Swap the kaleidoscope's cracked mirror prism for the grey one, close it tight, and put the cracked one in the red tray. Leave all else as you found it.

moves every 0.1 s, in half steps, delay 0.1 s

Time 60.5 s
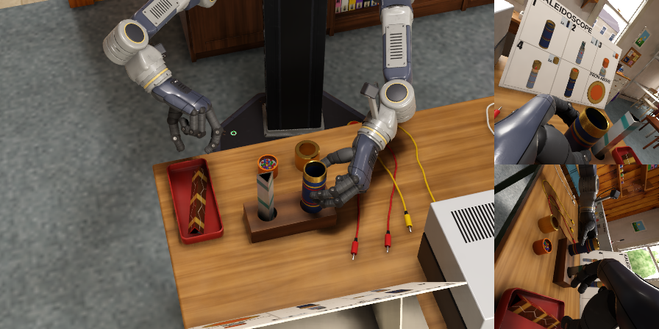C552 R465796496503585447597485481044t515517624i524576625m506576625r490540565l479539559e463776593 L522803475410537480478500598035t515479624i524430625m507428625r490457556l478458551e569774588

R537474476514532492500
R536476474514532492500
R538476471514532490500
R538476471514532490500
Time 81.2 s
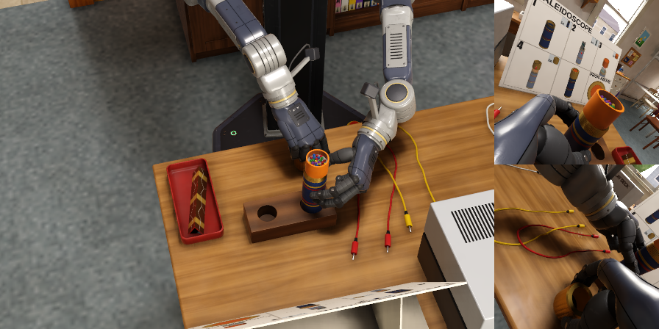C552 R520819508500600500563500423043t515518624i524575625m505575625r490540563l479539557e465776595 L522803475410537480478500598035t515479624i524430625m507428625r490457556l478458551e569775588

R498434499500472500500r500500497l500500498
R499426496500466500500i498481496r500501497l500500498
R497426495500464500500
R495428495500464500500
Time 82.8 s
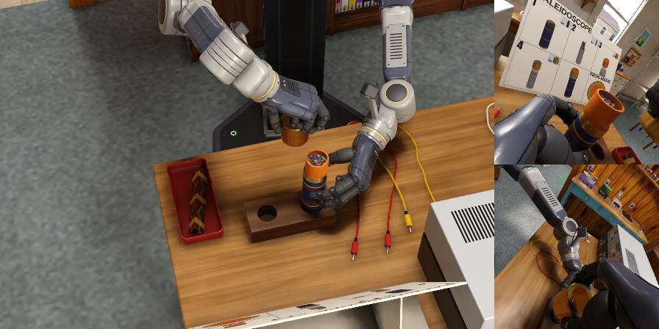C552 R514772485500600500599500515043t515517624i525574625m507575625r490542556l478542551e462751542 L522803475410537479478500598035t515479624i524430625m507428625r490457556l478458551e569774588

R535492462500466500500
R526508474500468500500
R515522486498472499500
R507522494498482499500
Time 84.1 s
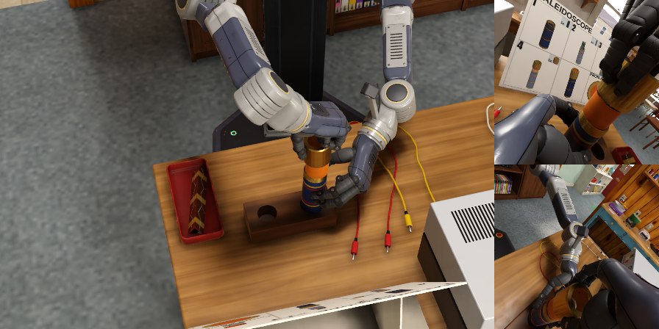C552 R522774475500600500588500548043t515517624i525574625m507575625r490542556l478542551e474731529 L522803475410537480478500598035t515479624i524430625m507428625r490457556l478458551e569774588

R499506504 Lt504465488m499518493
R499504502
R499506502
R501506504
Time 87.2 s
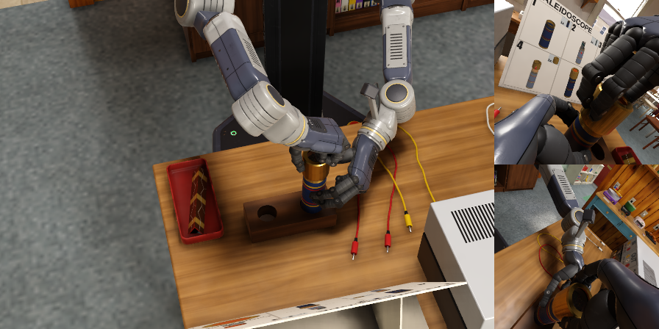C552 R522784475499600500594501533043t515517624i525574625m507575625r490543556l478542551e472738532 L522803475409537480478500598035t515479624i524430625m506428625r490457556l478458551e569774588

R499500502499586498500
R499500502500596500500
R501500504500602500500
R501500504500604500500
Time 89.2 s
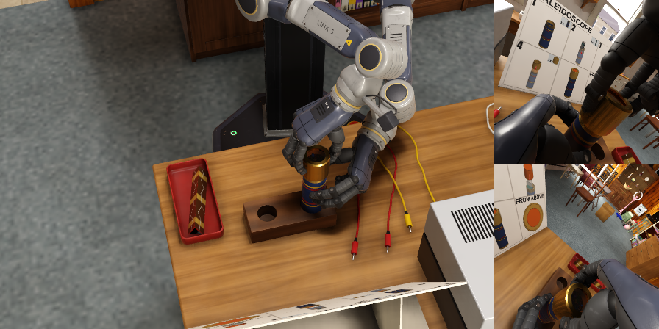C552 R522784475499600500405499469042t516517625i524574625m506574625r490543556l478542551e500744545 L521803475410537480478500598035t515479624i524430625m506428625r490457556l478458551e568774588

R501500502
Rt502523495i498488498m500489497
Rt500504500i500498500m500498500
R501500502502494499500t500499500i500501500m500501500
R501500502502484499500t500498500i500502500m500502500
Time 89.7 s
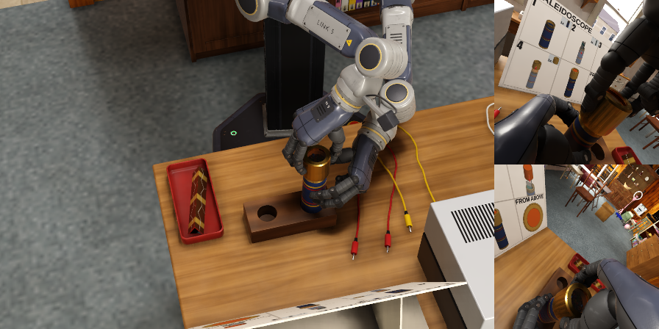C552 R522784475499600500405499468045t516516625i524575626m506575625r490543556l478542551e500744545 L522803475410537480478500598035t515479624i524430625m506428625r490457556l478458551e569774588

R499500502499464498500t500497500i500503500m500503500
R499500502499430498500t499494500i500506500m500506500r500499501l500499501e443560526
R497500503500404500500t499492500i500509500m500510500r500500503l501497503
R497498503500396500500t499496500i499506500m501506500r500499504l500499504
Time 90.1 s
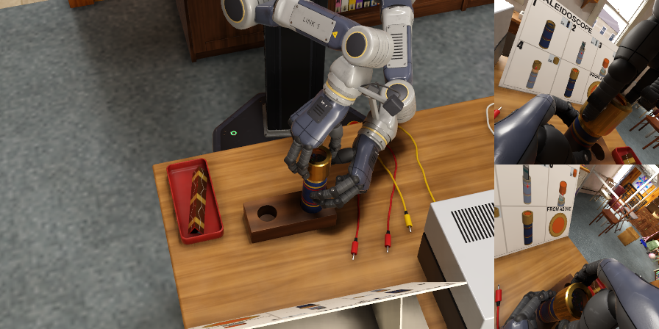C552 R522785475500600501425500433055t516511625i525581626m506580625r490543557l478541551e493752549 L522803475409537480478500598035t516479624i524430625m506428625r490457556l478458551e569774588

R499498502499396498500i499502500r500499503l500499503
R501498502499396498500r500497504l501500505
R501498502500396500500t499501500r500498504
R499498502500396500500l501500504
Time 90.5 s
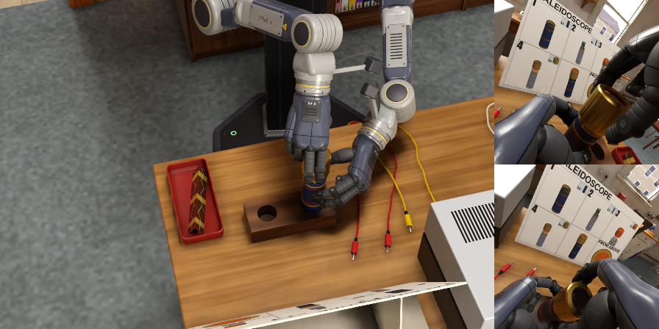C552 R522784475500600501497501400062t515508625i524585626m506585625r490540562l479539556e478763557 L522803475410537480478500598035t516479624i524430625m506428625r490457556l478458551e569774588

R498500501499396498500r500500502
R498500501499396498500r500500502 Lt502465488i497517495
R498498501500396500500r500500502
R500498500500396500500
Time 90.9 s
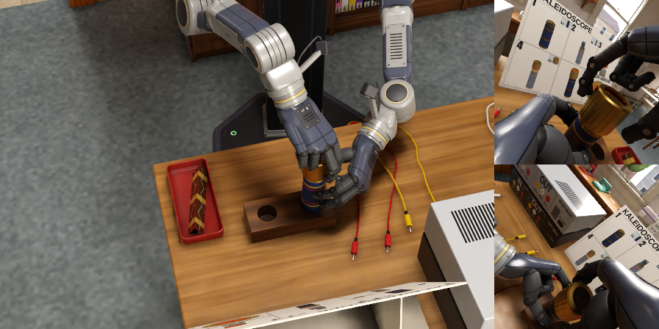C552 R522785475499600500570501428061t515509625i524585626m507585625r490540565l479539559e469763556 L522803475410537479478500598035t515479624i523430625m506428625r490457556l478458551e569774588

R498498501501396498500
R498498501501396498500
R500496500502402499500
R501496502502418499500
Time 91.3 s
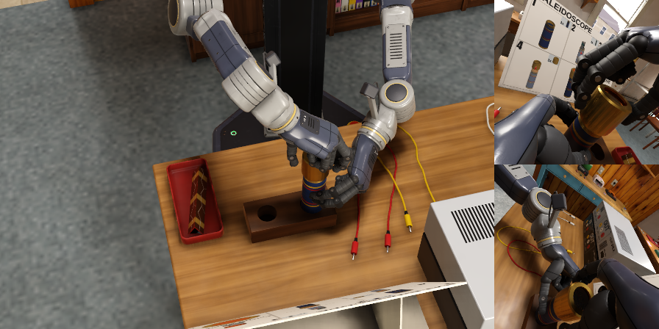C552 R522785475500600499600500499061t515509625i524585626m507585625r490540566l479539559e467752543 L521803475410537479478500598035t515479624i523430625m506428625r490457556l478458551e569774588

R501496504502430499500
R501498504500440500500
R501496502500466500500
R499498502500490500500
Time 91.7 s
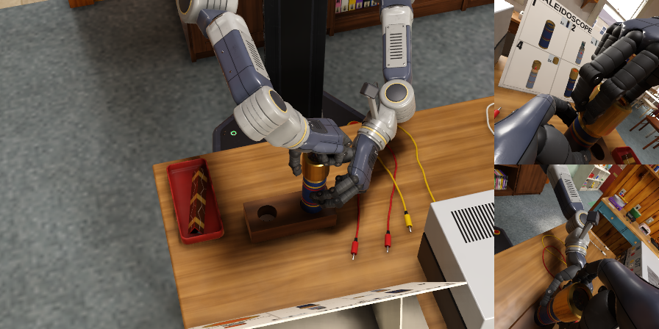C552 R522785475500600500588500547061t515509625i524585626m506585625r490540566l479539559e474735531 L521803475410537480478500598035t515479624i523430625m506428625r490457556l478458551e569774588

hold
hold
R499498504
Rt500499500m500499500
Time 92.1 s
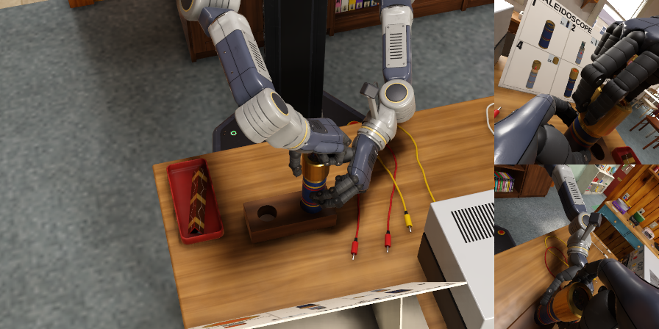C552 R522785475500600500587500549061t515509625i524585626m507585625r490540566l479539559e475732530 L521803475410537479478500598035t515479624i523430625m506428625r490457556l478458551e569774588

Rt500508500i500492500m500491500
Rt500510500i500489500m500488500
Rt500510500i500489500m500488500
R501498502500502500500t500510500i500492500m500496500
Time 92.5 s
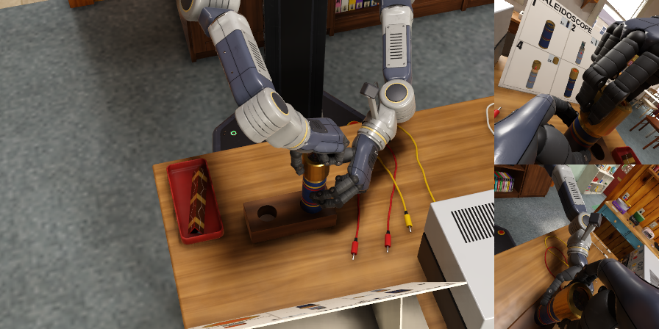C552 R522785475500600500587500549049t515514625i524578626m506578626r490540566l479539559e475733530 L521803475410537480478500598035t515479624i523430625m506428625r490457556l478458551e569774588

R499498502500510500500t501508499i500496499m500496499
R499498504500518500500t502522495i499491497m499490496r500500497l500500498
R499498504498540501500t504534490i498484496m499483494
R501498502498566501500t504535490i498483496m499483494r500500497l501500497
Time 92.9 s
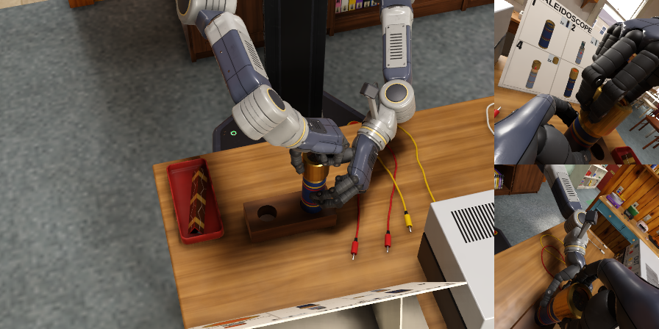C552 R522785475500600500592500539044t514516625i524575625m506576625r490540564l479539558e473736531 L521803475409537480478500598035t515479624i523430625m506428625r490457556l478458551e569774588

R499498502500580500500t504536489i498480496m500480494r500500497e461576554
R499498502500592500500l501501498
R501498502500602500500r500500497l500500498
R503498503500604500500l500500498
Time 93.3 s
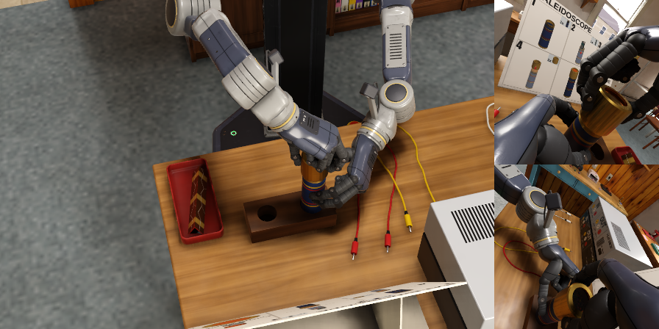C552 R521785475499600500597501474043t515517625i525575626m507575625r490540561l479540556e465753543 L521803475410537480478500598035t515479624i523430625m506428625r490457556l478458551e569775588

R501498504500604500500r500501497l500500498
R501498502500604500500
R501500502501604502500r500501498l500501498
R503500503501604502500
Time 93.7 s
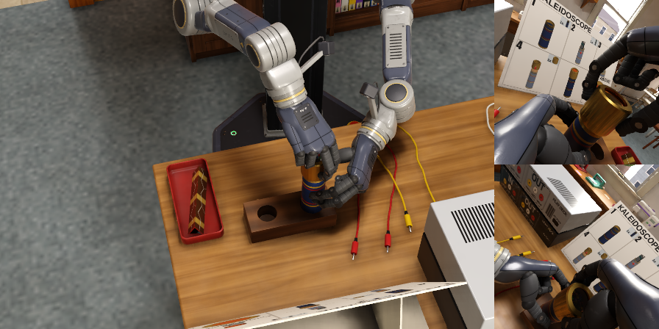C552 R522785475500600500549500413043t515517625i525575626m507575626r490541558l479540553e467763556 L521803475410537480478500598035t515479624i523430625m506428625r490457556l478458551e569775588

R503500503501606502500
R501500502501606502500m498480493r500501499l500501499
R501500502502604501500
R501500504502604501500
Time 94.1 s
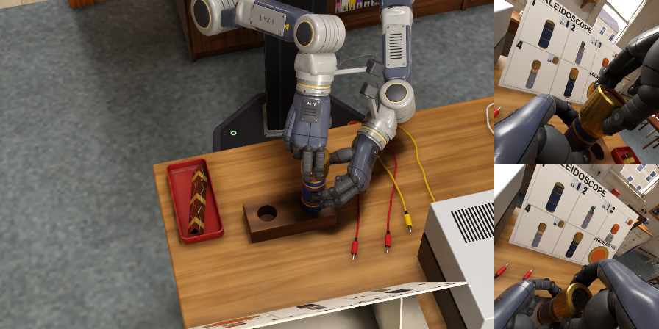C552 R522785475501600499471500404043t515517625i525574626m506575625r490541557l478541552e477763556 L521803475410537480478500598035t515479624i523430625m506428625r490457556l478458551e569775588

R501498504502604501500t505537488r499501499
R501498504502600501500
R501498504502592499500
R501498504500558500500
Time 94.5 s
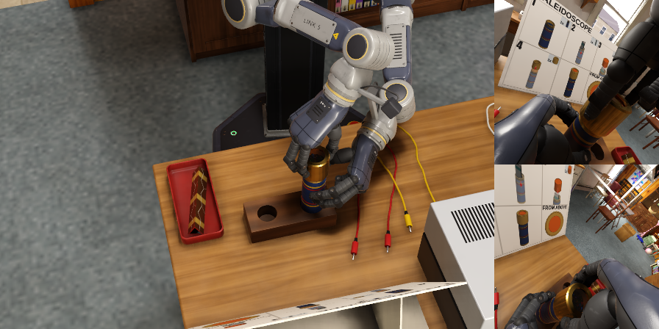C552 R521785475500600500412500452043t516517625i524574626m506575625r490542556l478542551e494751548 L521803475410537480478500598035t515479624i523430625m506428625r490457556l478458551e568775588

R501498504500522500500
hold
Rt502531491i498484496m500484495r500501499l500500499
Rt501523495i498488498m500488497
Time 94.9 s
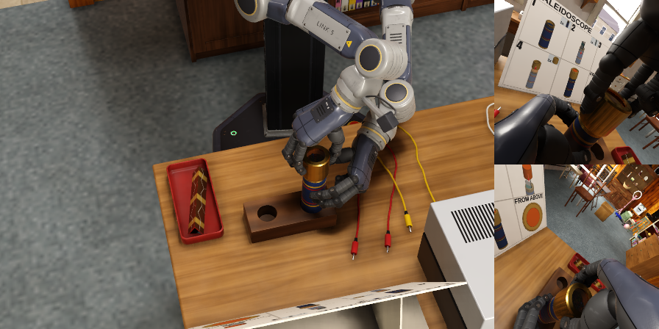C552 R522785475499600500405499469043t516517625i524574626m506575625r490542556l478542551e499744545 L521803475410537480478500598035t515479624i523430625m506428625r490457556l478458551e569775588

R501498502501498498500t500510499i499495499m500495499l501500500
R501498502501496498500t501500500i500501500m499500500r500499501l500500501
R501498504500488500500t500499500i500502500m500502500
R501498504500478500500t500498500i500503500m500503500
R498500501499448498500t499497500i500503500m500504500
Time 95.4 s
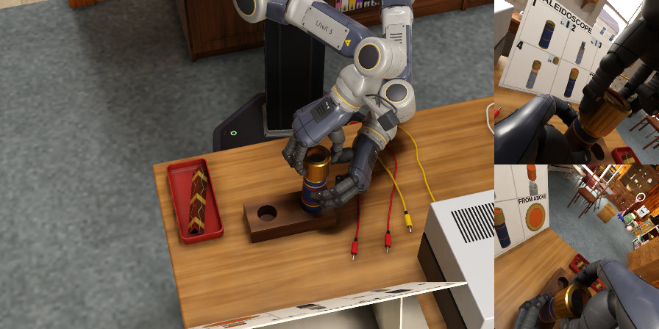C552 R522785475499600500406499465047t517514625i524577626m505576625r490542556l478542551e499745545 L522803475410537479478500598035t515479624i523430625m506428625r490457556l478458551e569775588

R498500501499416498500t499491499i500509500m500510500r500499502l501498502
R499500502500400500500t499494500i500507500m500506500r500499506l501499503e422562535
R499498502500396500500t499497500i500504500l501498505
R499500502500396500500t500501500m501500500l501499504
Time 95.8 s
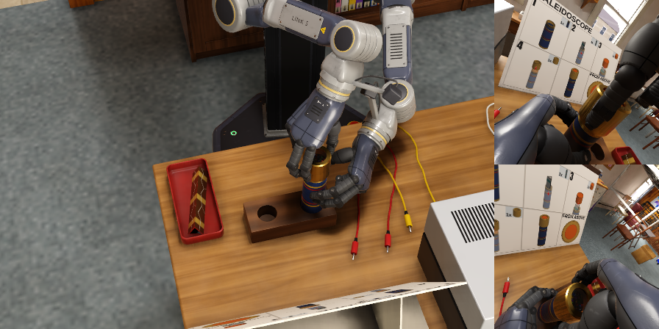C552 R522785475500600500440500420062t515508624i524584626m506584625r490541559l478540553e486757552 L522803475409537480478500598035t515479624i523430625m506428625r490457556l478458551e569774588

R499500502500396500500r500500502l500500503
R501498502500396500500r500500502l500500502
R501498502500396500500r500500502 L501500502
R498500501499396498500r500500502l501500501
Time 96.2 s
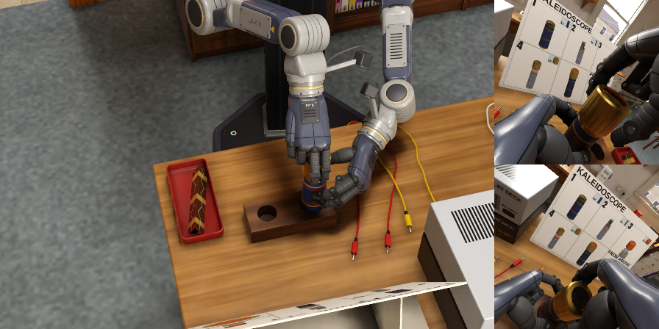C552 R522785475499600500516501401061t515509624i524585626m506584625r490541563l478540558e473764558 L522803475410537479478500598035t515479624i523430625m506428625r490457556l478458551e569774588

R498500501499396498500r500500502l501500501
R500498500501396498500
R500498500502396499500l500500501
R498498501502396499500
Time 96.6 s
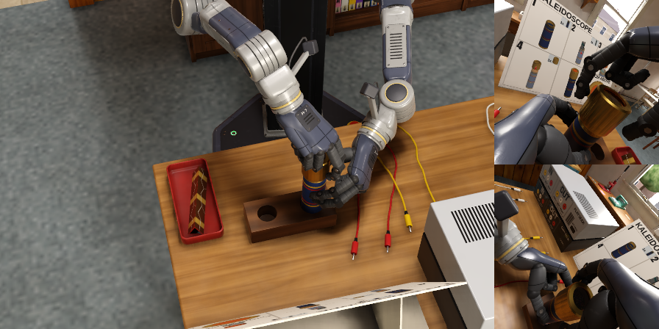C552 R522785475499600500576500435061t515509624i524585626m507584625r490541565l479539559e466760552 L521803475410537479478500598035t515479624i523430625m506428625r490457556l478458551e569774588

R500498500501396498500
R501496502501408498500
R501496502500426500500
R501498502500434500500
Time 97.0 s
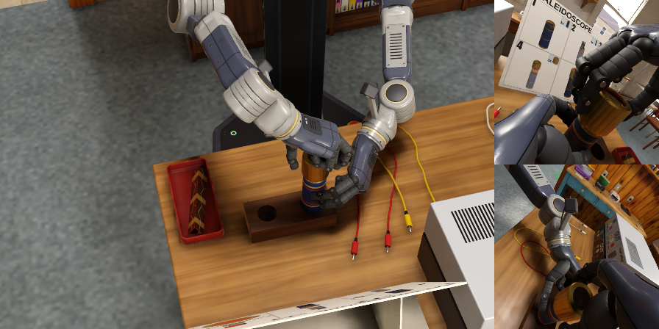C552 R522785475500600500599500516061t515509624i524585626m507584625r490541566l478539560e468745537 L521803475410537479478500598035t515479624i523430625m506428625r490457556l478458551e569774588

R501496504500452500500
R501496504500480500500 Lt501465488i499516496
R499498502500496500500
hold
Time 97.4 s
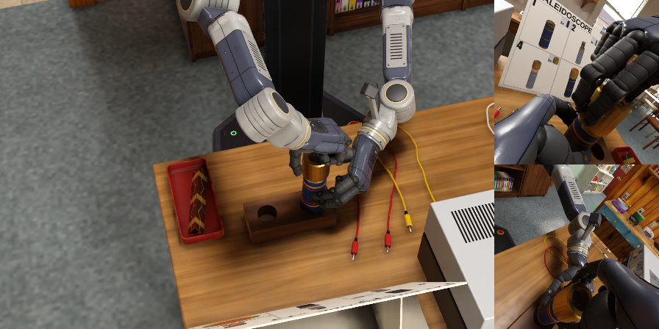C552 R522785475500600500587500549061t515509624i524585626m507584625r490541566l478539560e475732530 L522803475409537480478500598035t515479624i523430625m506428625r490457556l478458551e569774588

Rt500501500m500499500
Rt500509500i500492500m500491500
Rt500512500i500489500m500488500
Rt500511500i500488500m500488500
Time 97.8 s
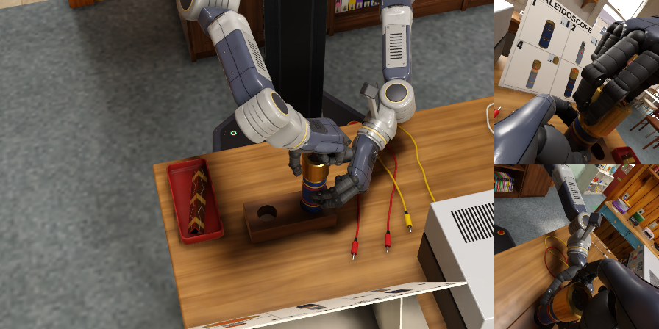C552 R522785475500600500587500549057t515511625i524583626m507582625r490541566l478539560e475732530 L521803475410537480478500598035t515479624i523430625m506428625r490457556l478458551e569774588

R499500504500502500500t500502500i500492500m500499500
R499500504500510500500t500513498i499494499m500494498r500500499l501500499
R499500502500518500500t502527493i498489497m499488495r500500497l501500497
R499500502498538501500t504536489i498485496m499483494
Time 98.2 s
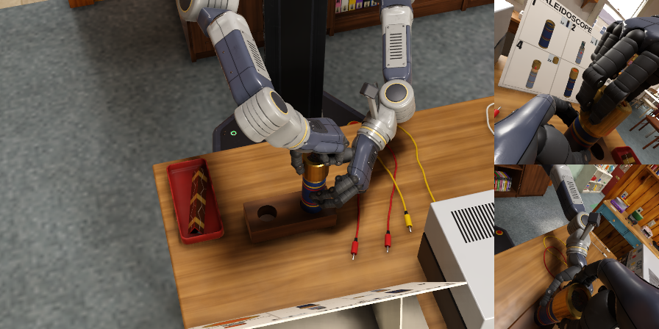C552 R522785475500600500589500546045t515515625i525575626m507576626r490541566l479539559e474734531 L521803475409537480478500598035t515479624i523430625m506428625r490457556l478458551e569774588

R501500502498566501500i498484496r500500497l501500497
R501498504500582500500t504536489i498481495m500481494r500500497l500500498
R501500504500592500500l500500498e469574562
R501500502500602500500r500500497l500500498
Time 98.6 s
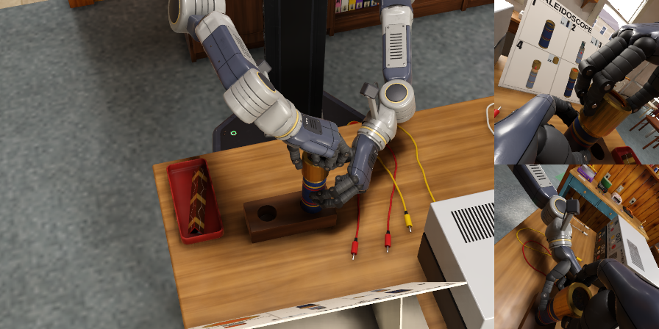C552 R522785475500600500600500503043t515518624i525575625m506575625r490541562l479539556e467749540 L521803475409537480478500598035t514479624i523430625m506428625r490457556l478458551e569774588

R501500504500604500500
R501500504500604500500i497482496r500501497l500501498
R502500501500604500500
R502500501500604500500
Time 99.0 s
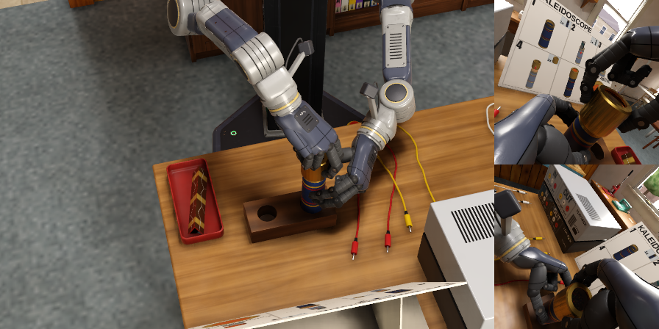C552 R521785475500600500572500431042t515518624i525575625m506575625r490541559l479540553e465762554 L521803475409537480478500598035t514479624i524430625m506428625r490457556l478458551e569774588

R502500501501606502500r500501498l500501498
R502500501501606502500
R501500502501604502500
R501500502501604502500
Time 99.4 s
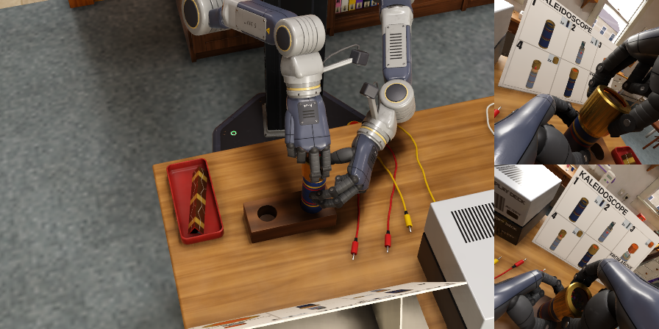C552 R522785475501600500500500400043t515518624i524575625m506575625r490542556l478541551e474764557 L521803475409537480478500598035t514479624i524430625m506428625r490457556l478458551e569774588

R501500502502606501500
R503500503502604501500 Lt503465488
R503500503503598503500
R501500504502592501500
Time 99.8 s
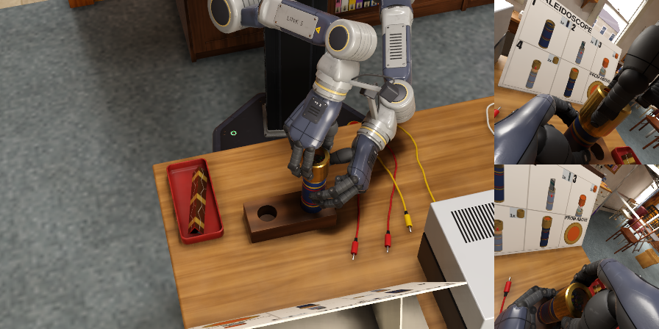C552 R522785475501600499429500430043t515518624i524575625m506575625r490542556l478541551e489755550 L521803475409537480478500598035t514479624i524429625m506428625r490457556l478458551e568774588

R501498504502560501500
R501498504502522501500
hold
R499498504499500498500
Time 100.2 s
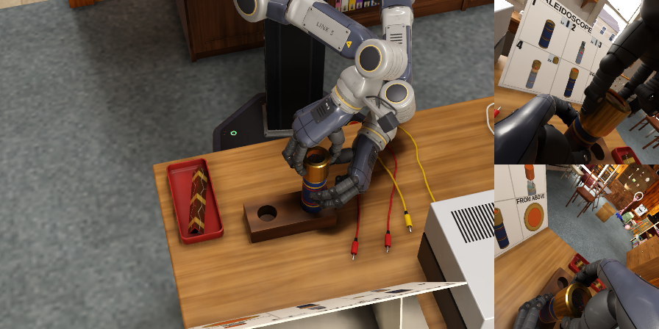C552 R522785475499600500405499469043t515518624i524575625m506575625r490542556l478541551e499743545 L521803475409537480478500598035t515479624i524429626m506428625r490457556l478458551e568774588

Rt505535489m500483495r499501499l500501500
Rt504528492i498486497m500486496
Rt504526494i498487498m500487497
Rt501511498i499494499m500495499
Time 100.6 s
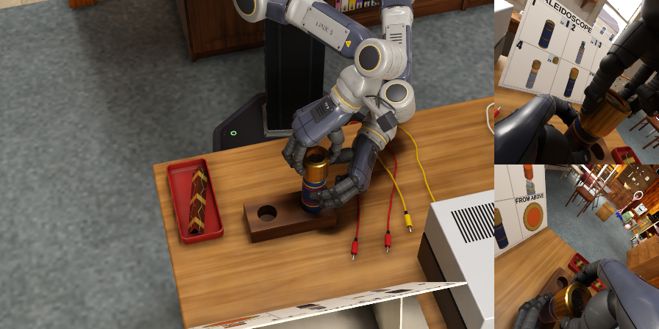C552 R522785475499600500405499469043t516517624i524575625m506575625r490543556l478542551e499744545 L521803475409537480478500598035t515479624i524430626m506428625r490457556l478458551e568774588

R501498502502498499500t499500500i500501500m500501500r501499500l500499500
R501500502502488499500t499498500i500502500m500502500
R501500502499478498500t499498500i500503500m500503500
R499500502499448498500t499497500i500503500m500503500
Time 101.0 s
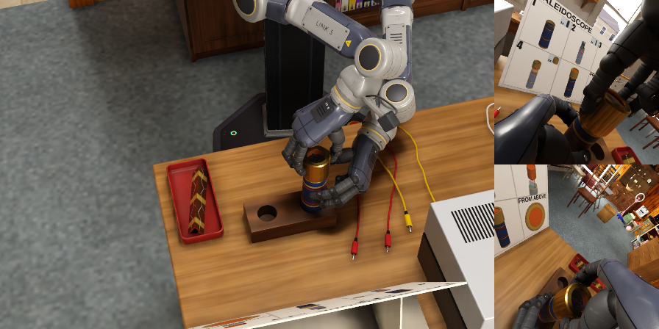C552 R522785475499600501406500465047t516515625i525577625m506577625r490542556l478542551e498744545 L522803475409537480478500598035t515479624i524430626m506428625r490457556l478458551e569774588

R499500502500416500500t499491499i500508500m500509500r500499504l501499503
R499500502500400500500t500493500i499506500m500507500r500499503e422562533
R499498502500396500500t500497500m500504500r500499507l501498506
R501498502500396500500l500499504
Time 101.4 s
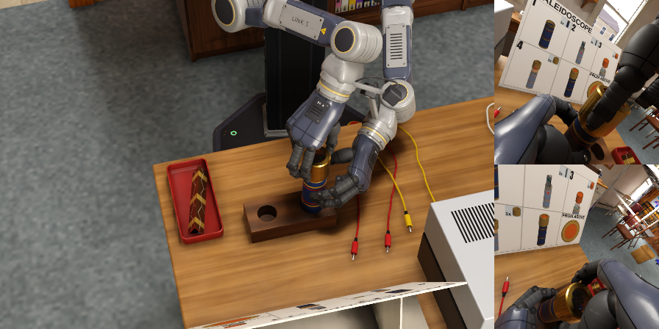C552 R522785475500600500440500420061t515508624i524584625m506585625r491541559l478540553e486757551 L521803475409537480478500598035t515479624i524430626m506428625r490457556l478458551e569774588

R501500502499396498500r500500503
R501500502499396498500t500501500r500500502l500500502
R501498502500396500500r499500502
R500498500500396500500l501500502
